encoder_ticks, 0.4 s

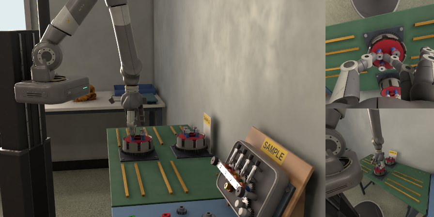R joints -26 30 3 139 -12 12 -70, 356 166 124, 0 0 -100, -25 97 0, 15, tips 0 -20 176, 30 112 167, 0 17 177, -30 114 165. Torso joints 929. Base. Camera 1012 -1365 594, -31 93 -22, 95 32 -1
1747,2390,2081,3635,1916,2185,1250,15,0,-20,176,30,112,167,0,17,177,-30,114,165,929,0,0,2048

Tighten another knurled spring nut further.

1663,2392,1990,3633,2184,2188,1596,0,0,-6,170,30,100,174,0,-1,170,-30,101,174,930,0,0,2048
